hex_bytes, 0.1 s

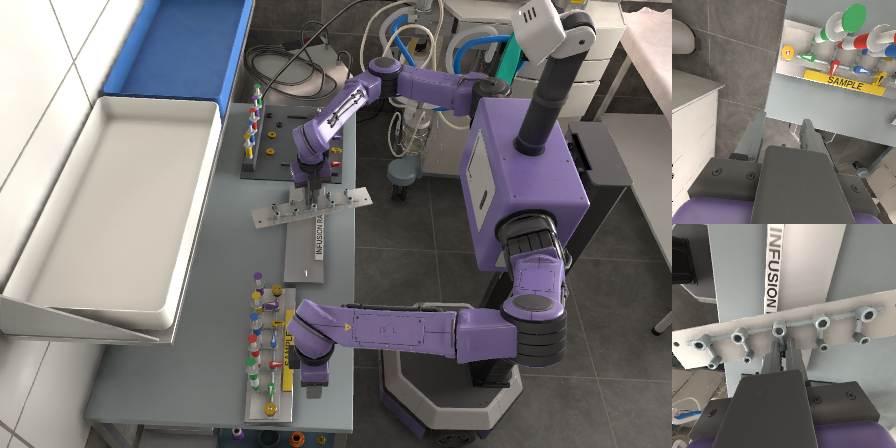R -25 1078 963, 0 100 0, -95 0 -30, 11. L -4 997 425, 0 100 0, -5 0 100, 50. Camera 1159, 3 78 63, 100 -4 0

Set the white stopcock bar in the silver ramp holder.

8408207FC7FC7F4685FFF800800800800800800782
